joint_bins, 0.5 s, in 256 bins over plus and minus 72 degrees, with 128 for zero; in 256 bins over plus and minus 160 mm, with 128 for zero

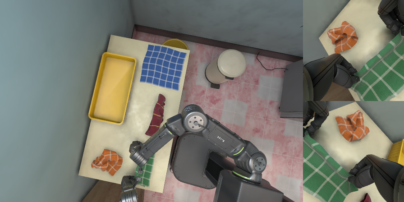R joints 103 25 -114 88 94 -66 57, 532 -79 33, -46 -3 -89, 89 8 -46, 0, tips 13 32 104, 18 41 105, 2 39 105, -11 38 103, -23 40 92. L joints 104 25 -116 90 94 -66 62, 526 81 34, -46 1 -89, -89 2 46, 0, tips 13 -29 104, 17 -39 104, 6 -39 104, -11 -38 102, -24 -40 92. Torso joints 587. Base. Camera 525 -288 995, 2 -7 -100, -97 -26 0

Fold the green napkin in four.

123 124 130 116 131 126 120 0 128 128 128 128 128 128 128 128 128 128 128 128 128 128 128 123 124 130 116 132 126 120 1 128 128 128 128 128 128 128 128 128 128 128 128 128 128 128 128 128 128 128
